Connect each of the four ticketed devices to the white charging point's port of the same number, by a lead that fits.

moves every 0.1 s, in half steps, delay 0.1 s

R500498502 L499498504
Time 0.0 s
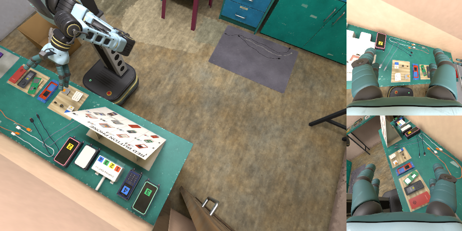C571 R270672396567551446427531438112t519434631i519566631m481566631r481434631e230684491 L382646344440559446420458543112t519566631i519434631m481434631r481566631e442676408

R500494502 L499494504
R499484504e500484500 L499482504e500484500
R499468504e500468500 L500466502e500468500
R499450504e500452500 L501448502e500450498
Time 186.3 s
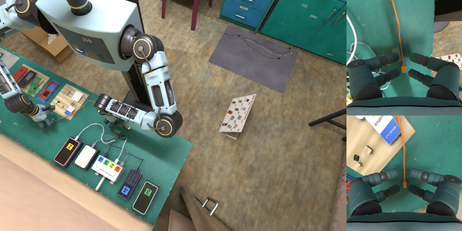C571 R335729328500600500529500404016t519484609i519516609m481516609r481484609e307640391 L428729327500600500565500576016t519516609i519484609m481484609r481516609e499660301

R483534496500498500500 L514534485500490500500
R475550492 L519550480500488500500
R477558492498498501500 L519560482500490500500
R483556494498498501500 L513558489500492500500
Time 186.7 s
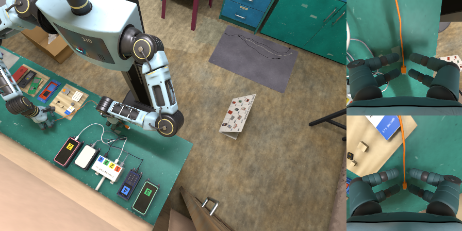C571 R333733327500600501530501405016t519484609i519516609m481516609r481484609e308642389 L430733325500600500562500579016t519516609i519484609m481484609r481516609e501661302

R492544498 L507544496
R498528501 L504528499
R500514502 L502514500
hold
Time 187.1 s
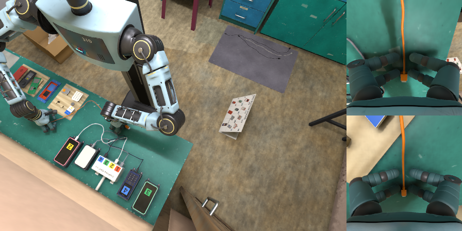C571 R331741326500600500531500405016t519484609i519516609m481516609r481484609e310645387 L431741323500600500559500581016t519516609i519484609m481484609r481516609e501663303

hold
Rt500499501
Rm500501501 Lr500501501
hold
Rt500504501i500496501m500496501r500504501 L502510500t500496501i500504501m500504501r500496501
hold
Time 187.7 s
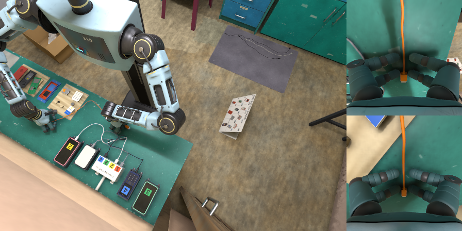C571 R331741326500600500531500405015t519485608i519516608m481516608r481484608e310645387 L431741323500600500559500581016t519516608i519484608m481484608r481516608e501663303

Rt500504501i500496501m500496501r500504501 Lt500496501i500504501m500504501
Rt500504501i500496501m500496501r500504501 Lt500496501i500504501m500499501r500501501
Rt500504501i500496501m500496501r500504501 Lt500496501i500504501
Rt500504501i500496501m500501501r500499501 Lt500496501i500504501
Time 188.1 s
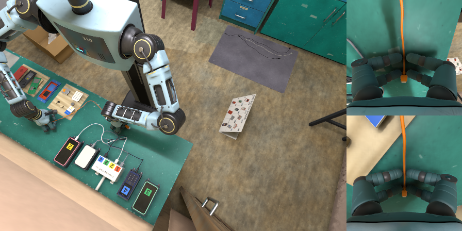C571 R331741326500600499531499405004t519490608i519511608m481511608r481489608e310645387 L431741323500600500559500581004t519510608i519489608m481487608r481513608e501663303

Rt500504501i500496501 Lt500496501i500504501
Rt500504501i500496501 Lt500496501i500504501
Rt500501499i500497498m500496498r500504498 Lt500496501
Rt500506495i500489492m500488492r500512492 Lt500496501i500504501
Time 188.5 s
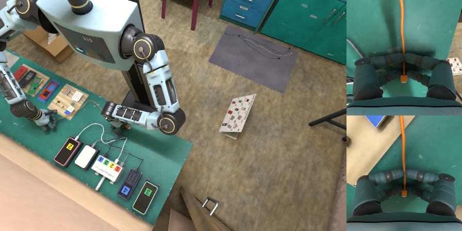C571 R331741326500600499531499405000t519493609i519509609m481512609r481488609e310645387 L431741323500600500559500581000t519506608i519493608m481487608r481513608e501663303

Rt500510490i500483485m500482485r500518485 Lt500499499i500503498m500503499r500497499
Rt500512490i500482484m500482485r500517485 Lt500494495i500510492m500511493r500489493
Rt500511492i500483486m500485487r500515488 Lt500490491i500517486m500517487r500483487
Rt500508495i500488491m500488491r500512491 Lt500488490i500518484m500517486r500483486
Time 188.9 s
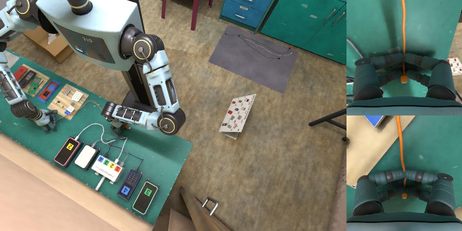C571 R331742326500600500531500405000t519495606i519505606m481506606r481494606e310646387 L431741323500600500559500581000t519505607i519493607m481490606r481510606e502663304

R501500502t500506497i500491494m500492495r500509494 L502502500t500489492i500516486m500513490r500488490
R501494502t500504498i500493496m500494497r500507496 L502498500t500491494i500514489m500509494r500492495
R500492502t500503500i500495498m500497499r500504498 L502494500t500493495i500512492m500506496r500495497
R500490502t500501500i500498499m500499500r500502499 L502492500t500494497i500509495m500504498r500497499
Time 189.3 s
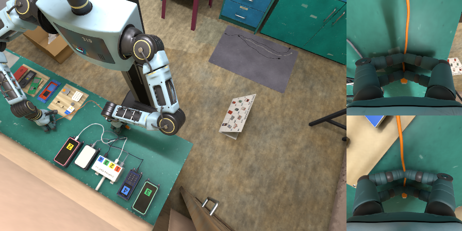C571 R331741326500600500531500405000t519494607i519506607m481506606r481493607e310645387 L431741323500600500559500581000t519505607i519494607m481493605r481506604e502663304

R502490500i500498499m500499500r500502499 L502490500t500495498i500507496m500502499r500499500
R502490500t500502499 L501490502t500497499i500504498m500499501r500502502
R502486500 L501488502t500497499i500504498
R501480502t500503499i500496498m500498499 L502482500
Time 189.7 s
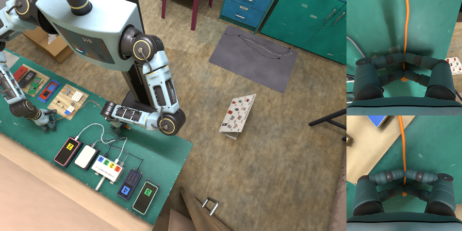C571 R331740326500600500531500405000t519494608i519507608m481507607r481493608e309645388 L431740323500600500559500581000t519505609i519493609m481493606r481507606e502663303

R501474502t500503498i500495497m500497498r500503498 L500476500t500496498i500505497
R501472502t500504498m500496498r500504498 L502472500i500506497m500501500r500499500
R502476500t500504497i500493496r500505497 L501476502t500495497i500507496r500498499
R502484500i500493495m500495497 L501484502i500508495m500502499
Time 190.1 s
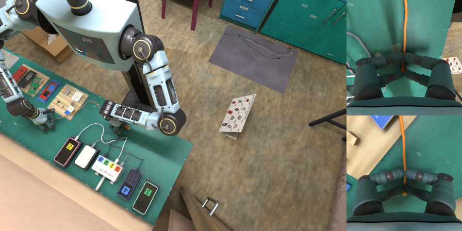C571 R331736326500600500531500405000t519494608i519507609m481507607r481494607e309643389 L431736323500600500559500581000t519505609i519493609m481492606r481508606e502662303

Rt500505497r500505496 Lt500494496m500503498r500497498
Ri500492495m500494496r500506496 Li500509494m500503498r500497498
Rt500506496i500491494m500493495 Li500510493m500503498r500496498
Ri500491493r500507495 Lt500493495m500504498r500496498
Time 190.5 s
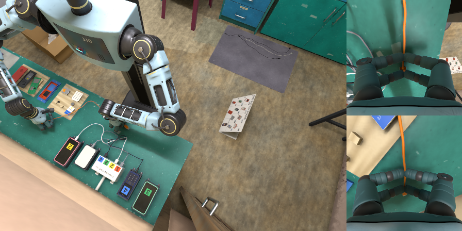C571 R331734326500600500531500405000t519494609i519507609m481507608r481494608e308643390 L431735323500600500559500581000t519505609i519493610m481493606r481506606e503661302

Rm500492495 Li500511492m500504497r500496497
Lt500493494r500496497
L500504502t500496496i500507494m500502499r500499499
L497508505t500504498i500499497m500496501r500505501
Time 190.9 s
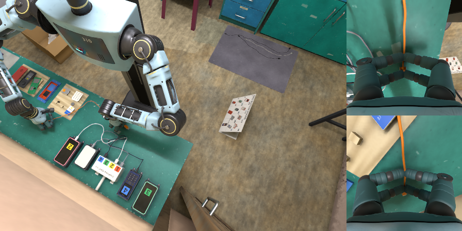C571 R331734326500600500531500405000t519494609i519507609m481506608r481494608e308643390 L431735323500600500559500581000t519505609i519493610m481494606r481506606e503661302

L496512507498502501500t500510499i500492499m500491503r500510503
L494514507t500511500i500490500m500491503
L496512507e490502498
L497508505500502500500
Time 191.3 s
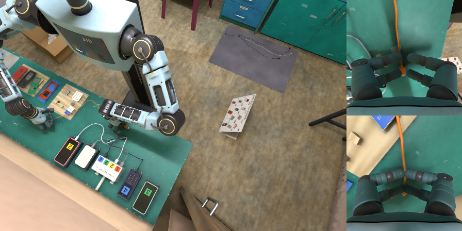C571 R331735326500600500531500405000t519494609i519507609m481506608r481494608e308643389 L430737324500600499559501580012t519514609i519487609m481486608r481514608e502662303

hold
hold
hold
L500502498500492500500
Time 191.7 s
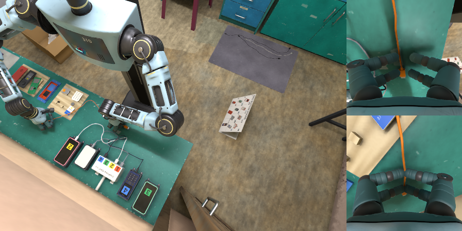C571 R331735326500600500531500405000t519494609i519507609m481506608r481494608e308643389 L430737324500600499560500580017t519517609i519483609m481485609r481515609e500662302

L499506494502486500500t500499500i500501500
L496514491502482500500
L496520491500482500500
L497522495500486500500
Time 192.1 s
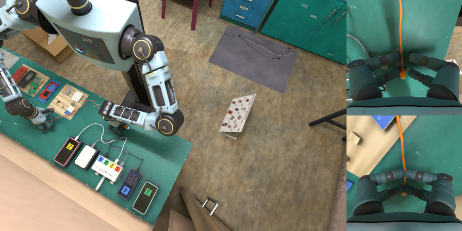C571 R331735326500600500531500405000t519494609i519507609m481506608r481494608e308643390 L429739323500600500554500584016t519516609i519484609m481485609r481515609e500663303

L500520498
L500512500
Li500499501
L502508500t500501501m500499501r500501501
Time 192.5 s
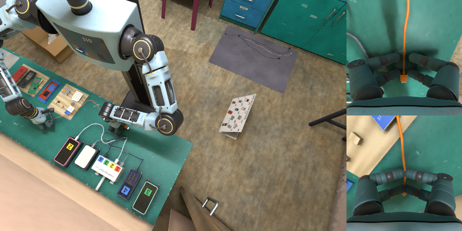C571 R331734326500600500531500405000t519494609i519507609m481506608r481494608e308643389 L429741322500600500550500587014t519515608i519485608m481485608r481515608e500664304

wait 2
Lt500496501i500504501m500504501r500496501
hold
Lt500496501i500504501r500496501
Lt500496501i500504501m500504501r500496501
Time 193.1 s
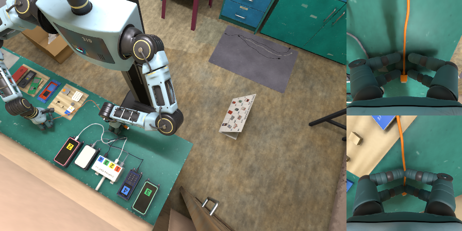C571 R331735326500600500531500405000t519494609i519507609m481506608r481494608e308643389 L429741322500600500550500587009t519513608i519487608m481487608r481513608e500664304

Lt500496501i500504501m500499501r500501501
Lt500496501i500504501
Lt500496501i500504501
Lt500496501i500504501
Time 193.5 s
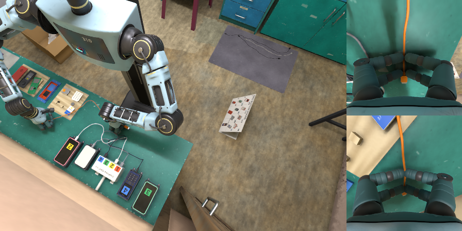C571 R331735326500600500531500405000t519494609i519507609m481506608r481494608e308643389 L429741322500600500550500587000t519508608i519492608m481489608r481511608e500664304

Lt500496501i500504501
Lt500496501i500504501
Lt500495500i500505500
Lt500495500
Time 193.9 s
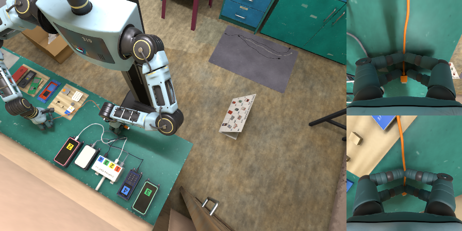C571 R331735326500600500531500405000t519494609i519507609m481506608r481494608e308643389 L429741322499600500550500587000t519505609i519493609m481488609r481513609e500664304

Lt500497498i500504497m500504498r500496498
Lt500493494i500512491m500512492r500488492
Lt500489489i500518483m500518485r500482485
Lt500487488i500519482m500516486r500484486
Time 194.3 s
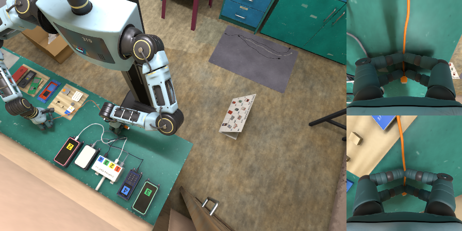C571 R331735326500600500531500405000t519494609i519507609m481506608r481494608e308643389 L429741322499600500550500587000t519505609i519493609m481493606r481507606e500664304

L502504500m500513489r500487489
L502500500
L502496500
L502494500
L502492500t500488490i500518484m500512490r500488490
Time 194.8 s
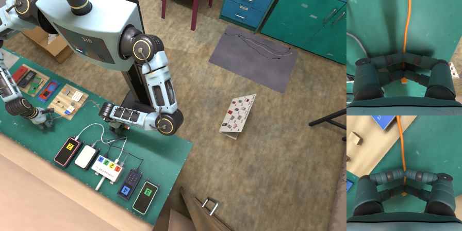C571 R331735326500600500531500405000t519494609i519507609m481506608r481494608e308643389 L429741322500600500550500587000t519504608i519493608m481494606r481506606e500664304

R501498502 L501492502t500491493i500515489m500508494r500492494
L501488502t500493495i500511493m500504497r500496497
L501480502t500493495
L502474500
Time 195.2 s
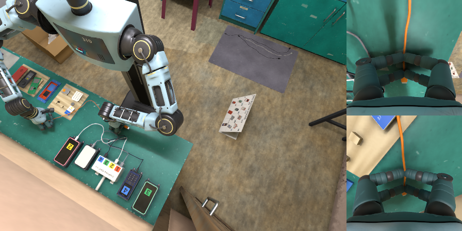C571 R331734326500600500531500405000t519494609i519507609m481506608r481494608e308643390 L429740322500600500550500587000t519505609i519493609m481494606r481506606e500664303

L502470500
L502474500
hold
hold
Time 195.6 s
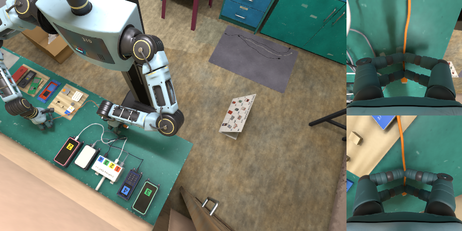C571 R331734326500600500531500405000t519494609i519507609m481506608r481494608e308643390 L429735322500600500550500587000t519505609i519493609m481494606r481506606e501662303

hold
hold
R502494500500502500500 L506496499500506502500
R502486499498504501500 L511488497498512501500
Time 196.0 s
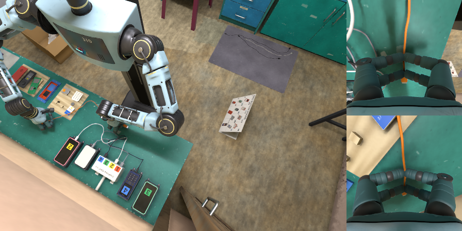C571 R331734326500600500531500405000t519494609i519507609m481506608r481494608e308643390 L429734322500600500550500586000t519505609i519493609m481494606r481506606e501662302

R501470494493510504500 L524474487497528503500
R502454492488514505500e493480513 L534460477495544503500
R502440490486520507500e489472518 L543452467493560504500
R507430487484522508500 L543450459488568505500t500492494i500512491m500505496r500495496
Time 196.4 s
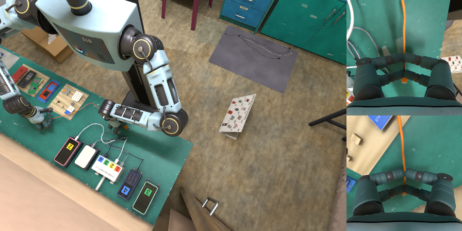C571 R331730325498600496526496403000t519494609i519507609m481506608r481494608e308641391 L433730320498600498564502577000t519505609i519493609m481494606r481506606e505659302

R516430485482526508500 L532460452486574505500t500491493i500514490m500507495r500493495e546442490
R529434484480530505500 L521470446485576504500t500489492i500515488m500509493r500491493
R541442483479532501500t500507494i500489491m500491492r500509492 L510482441481576502500t500488490i500517485m500510491r500489491
R554448482478534499500t500506495i500491493m500493494r500507494 L505488437482576500500t500487489i500518483m500512489r500488489
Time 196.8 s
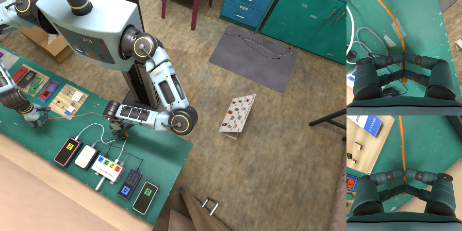C571 R333719322492599486511487401000t519494609i519507609m481506608r481494608e306637394 L438724311493599493589509544000t519505610i519493609m481494606r481506606e513649300

R561454484478532497500t500506496 L497494436484576496500t500486487i500520480m500514487r500486487
R567460485480528497500t500507495i500490492m500492493r500508493 L490500438490576491500
R570470490487520495500t500508494i500488491m500490492r500510492 L481508442499574487500
R575482496t500507495i500490492m500492493r500508493 L472512444506574483500i500520481
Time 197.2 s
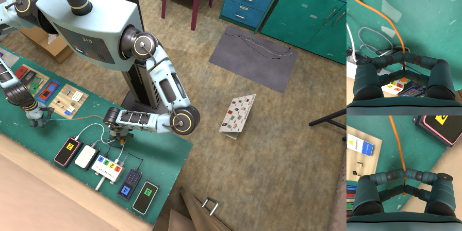C571 R343711319490597476494476403000t519494608i519507608m481506608r481494608e306637393 L437723301491599488600509502000t519504609i519493609m481494606r481506606e514645299

R576494500499502494500t500506496i500491493m500492494r500508494 L466516444513572481500e434490467
R580502501501496494500 L465520448515568481500e428490468
R582504503504494493500 L471528460514554485500e433502478
R581506505504492493500 L478536472511540490500e448510487
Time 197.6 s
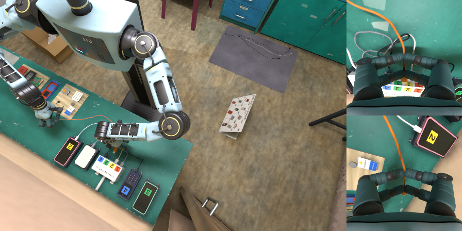C571 R356710319493597476491475404000t519494608i519507609m481506608r481494608e308640387 L432726292499600497593500464000t519504610i519493609m481494606r481506606e505643294

R577504506504492493500 L489542485
R570504507503492495500 L496546493
R554502505503494495500 L500536500500504498500
R536502503 L502526500t500487489i500519483m500513489r500487489
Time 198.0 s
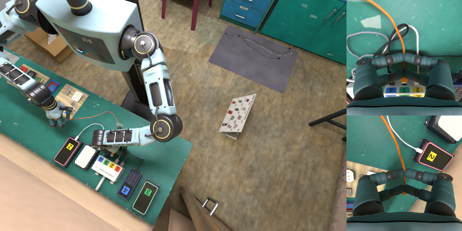C571 R368711319497597477494477403000t519494608i519507609m481506608r481494608e311643380 L430733289502600501588498452000t519504610i519493609m481494606r481506606e498645293

Lt500488490i500517485m500511491r500489491
Lt500491492i500514489m500507494r500493494
Lt500492494i500511492m500505496r500495496
R501500502
hold
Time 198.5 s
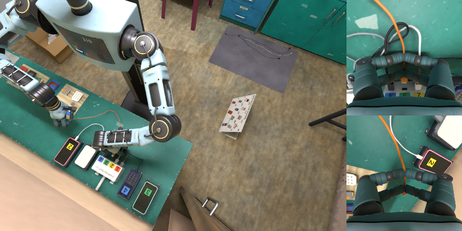C571 R371711319498598478495478403000t519494608i519507609m481506608r481494608e312644378 L430736289503600501587498451000t519505610i519493610m481494606r481506607e497647293

hold
L499494498500500502500
L496490493
L495486488501500502500
L493488486
L493492486
